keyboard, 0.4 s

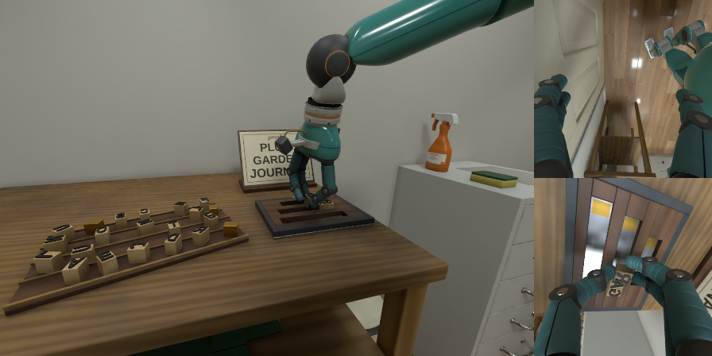R 81 156 422, -6 97 23, -55 -22 81, 14, tips 0 -17 145, 12 11 146, -12 17 147. L -301 -73 -274, -1 100 0, 96 1 27, 126, tips 0 75 145, 12 -74 147, -12 -74 147. Base. Head -46 16. Camera 202, 0 27 96, 100 0 0

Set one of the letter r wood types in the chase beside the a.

R> d1 f6 s3 x14
